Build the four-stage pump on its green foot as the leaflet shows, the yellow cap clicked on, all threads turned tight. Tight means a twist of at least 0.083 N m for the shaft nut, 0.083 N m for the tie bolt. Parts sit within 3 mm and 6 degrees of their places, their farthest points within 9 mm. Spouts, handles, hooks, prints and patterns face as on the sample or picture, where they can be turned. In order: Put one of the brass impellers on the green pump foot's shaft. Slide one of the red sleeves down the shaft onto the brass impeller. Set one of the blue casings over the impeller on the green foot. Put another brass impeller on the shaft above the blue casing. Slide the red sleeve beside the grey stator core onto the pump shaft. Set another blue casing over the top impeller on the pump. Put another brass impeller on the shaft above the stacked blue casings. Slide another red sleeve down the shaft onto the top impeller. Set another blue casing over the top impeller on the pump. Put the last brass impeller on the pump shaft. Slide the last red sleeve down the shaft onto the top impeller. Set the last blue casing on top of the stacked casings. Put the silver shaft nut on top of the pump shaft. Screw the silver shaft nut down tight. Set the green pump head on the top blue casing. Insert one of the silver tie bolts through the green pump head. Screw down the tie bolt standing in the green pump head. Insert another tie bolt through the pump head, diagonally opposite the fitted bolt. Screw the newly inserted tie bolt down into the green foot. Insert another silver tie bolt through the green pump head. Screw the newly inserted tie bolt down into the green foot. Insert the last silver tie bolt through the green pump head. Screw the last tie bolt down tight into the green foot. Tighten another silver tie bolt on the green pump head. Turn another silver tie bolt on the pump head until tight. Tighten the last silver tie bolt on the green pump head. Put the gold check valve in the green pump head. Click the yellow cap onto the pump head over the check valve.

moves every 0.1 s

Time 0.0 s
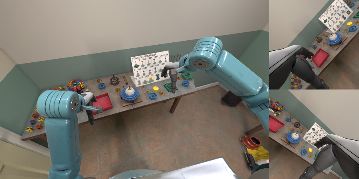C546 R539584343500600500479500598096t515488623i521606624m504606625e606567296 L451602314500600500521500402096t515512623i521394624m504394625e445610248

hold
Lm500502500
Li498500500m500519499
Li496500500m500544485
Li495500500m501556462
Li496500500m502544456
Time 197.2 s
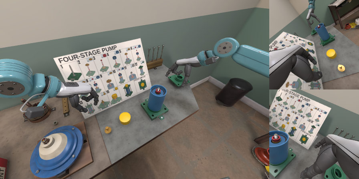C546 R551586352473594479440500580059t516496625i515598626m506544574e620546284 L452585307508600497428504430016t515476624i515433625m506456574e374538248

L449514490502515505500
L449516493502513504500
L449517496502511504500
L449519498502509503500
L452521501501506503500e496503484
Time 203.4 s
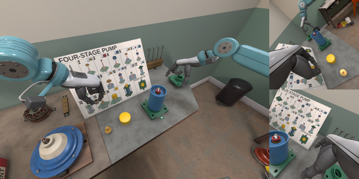C546 R551586352473594479440500580059t516496625i515598626m506544574e620546284 L466574308500600500420500439003t515466624i516440625m506455563e383529260

L552488512500496500500
L552491515500497499500
L553494517501497499500
L553497518501497500500e548490528
L552498520501497500500e550491524
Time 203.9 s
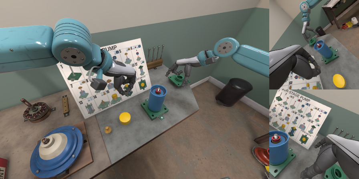C546 R551586352473594479440500580059t516496625i515598626m506544574e620546284 L493570317499600500424500435003t515466624i516440625m506455563e406524278

L550499520501497499500e549496520
L548501520501497499500e548498516
L544501518500497500500e546500512
L539500516500497500500
L532502513t503486495
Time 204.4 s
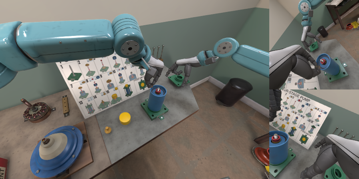C546 R551586352473594479440500580059t516496625i515598626m506544574e620546284 L518570326499600500428499431003t515466624i516440625m506455563e431523287

L525507511501498499500
L517510508
L508512504
L502510501
hold
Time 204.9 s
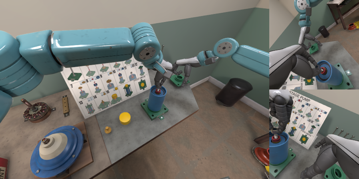C546 R551586352473594479440500580059t516496625i515598626m506544574e620547284 L526575330500600501429500429003t517466624i516440625m506455563e439526288

hold
hold
hold
L499502500501500500500t500487496
L499503500503500499500
L499504499503500499500
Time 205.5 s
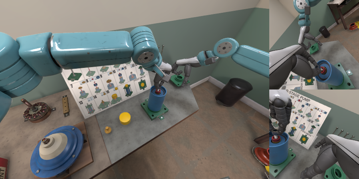C546 R551586352473594479440500580059t516496625i515598626m506544574e620547284 L525576330501600503429503429003t516466624i516440625m506455563e438526288

L500503499502500499500
L500504500
L500504500
L500505500e498509501
L500505500e500511502
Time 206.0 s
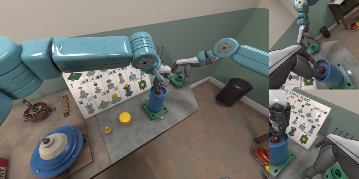C546 R551586352473594479440500580059t516496625i515598626m506544574e620546284 L525578330501600504429504429003t516466624i516440625m506455563e437528289

L500505500e499508501
L500504500501500500500
L500504500
L500505500
L500500500
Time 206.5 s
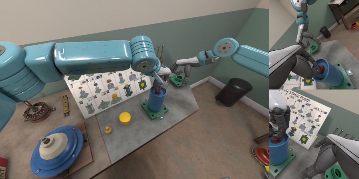C546 R551586352473594479440500580059t516496625i515598626m506544574e620547284 L525580330502600506429505429003t516466624i516440625m506455563e437531289

hold
hold
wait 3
L500501501497507501500
L500501501495514502500
L500501501496518502500
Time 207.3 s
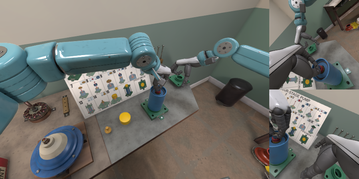C546 R551586352473594479440500580059t516496625i515598626m506544574e620547284 L525579330500600502423501436003t516466624i516440625m506455563e438532289

L500501500498521501500
L500501500500528500500
L499502500500533500500e508512501
L499502500500530500500e512505501
L500501500500523500500t501490497i501510497
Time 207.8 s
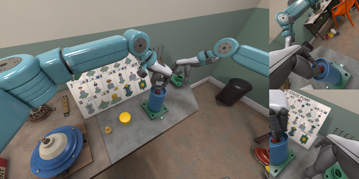C546 R551586352473594479440500580059t516496625i515598626m506544574e620547284 L525579330500600500402500480003t516466624i516440625m506455563e441537290

L500501500500513500500t500497499i500503499
Lt500501500i500499500
Lt500501500i500499500
Lt500502500i500498500
Lt500502500i500498500
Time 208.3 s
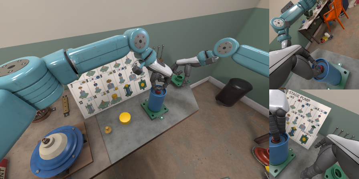C546 R551586352473594479440500580059t516496625i515598626m506544574e620546284 L525580330500600500400500491006t516468624i515438625m507455563e443538290

Lt500507500i500494500m500500502
Lt500512500i500489500m500501505
Lt500516500i500484500m500501504
Lt500519500i500482500m500501507
Lt500519500i500481500m500500506
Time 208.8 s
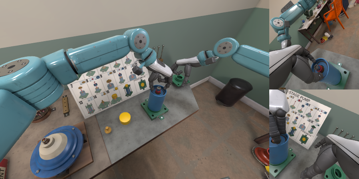C546 R551586352473594479440500580059t516496625i515598626m506544574e620546284 L525580330500600500400500491029t515484624i515422625m506457568e443538290

Lt500520500i500481500m500500506
Lt500515500i500486500
hold
hold
Lt500501500
L499500500
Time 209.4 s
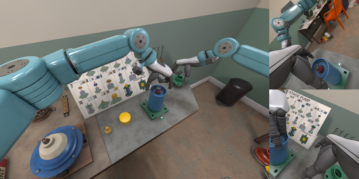C546 R551586352473594479440500580059t516496625i515598626m506544574e620546284 L525580330500600500400500491061t515505624i515402625m506457574e443538290

L494499500
L489498499
L486498499e486495500
L486500499e485494499
L487501499
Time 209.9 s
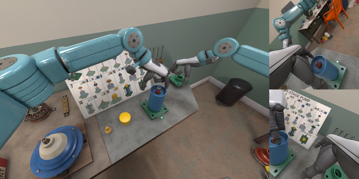C546 R551586352473594479440500580059t516496625i515598626m506544574e620546284 L520579329500600500400500491061t515505624i515402625m506457574e438537290

R500500500 L487502498
L488502496
L490501493
L492501493
L493501494
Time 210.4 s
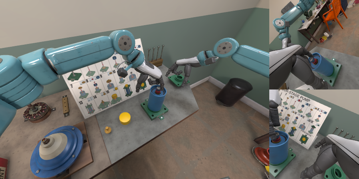C546 R551586352473594479440500580059t516496625i515598626m506544574e620547284 L515580327500600500400500491062t515505624i516398625m506457574e431537289

L491501497i500504501
L491500499i499505501
L490500502i499506501
L491500505i498505501
L493501508i498503501
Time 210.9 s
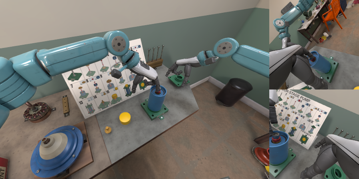C546 R551586352473594479440500580059t516496625i515598626m506544574e620547284 L510580326500600500400500491059t515505624i516404626m506457574e427538288

L496500510i498501500
L500500510i498499500
L503500509i500498499
L505500507
L507500505i501497499
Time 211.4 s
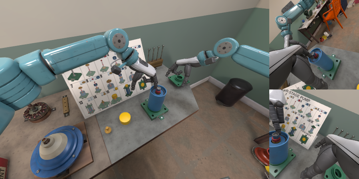C546 R551586352473594479440500580059t516496625i515598626m506544574e620547284 L510580331500600500400500491059t515505624i515405626m506457574e430539289

L509500502
L510500499i501496499
L509500496i501495499
L508500494
L506500492i502496500
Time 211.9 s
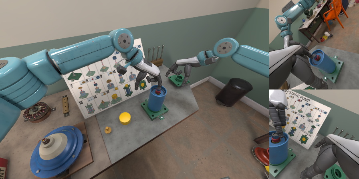C546 R551586352473594479440500580059t516496625i515598626m506544574e620546284 L514580331500600500400500490061t515505624i514400624m506457574e433538289

L503500491e498495500
L500500491i503501501
L497501492i502503501
L495501493i501505501
L493501495i500506501
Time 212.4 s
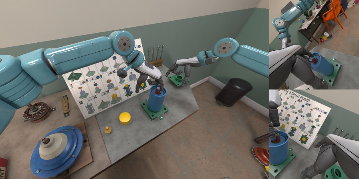C546 R551586352473594479440500580059t516496625i515598626m506544574e620547284 L514580327500600500400500491063t515505624i517397625m506457574e430537289

L492500497
L491500500i499505501
L490500503i499505501
L491500506i498504501
L494500508500500500500
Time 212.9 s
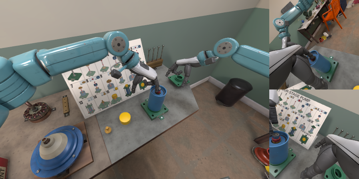C546 R551586352473594479440500580059t516496625i515598626m506544574e620547284 L510580327500600500400500491059t515505624i517405626m506457574e427538288

L498500510i498500500
L501500509i499498499
L503500508i500497499
L506500506
L509500505
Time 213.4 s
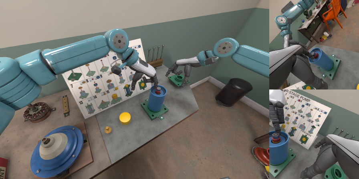C546 R551586352473594479440500580059t516496625i515598626m506544574e620547284 L510580331500600500400500491059t515505624i515405626m506457574e430538289

L510500501i500495499
L510500498
L508500495i501494499
L507500493
L505499491i502497500
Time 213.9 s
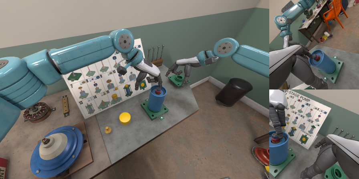C546 R551586352473594479440500580059t516496625i515598626m506544574e620546284 L514580331500600500400500491062t515505624i514399624m506457574e433538289

L502500490
L499500491i502502501
L497501493i502504501
L497500496i501505501
Li501506501
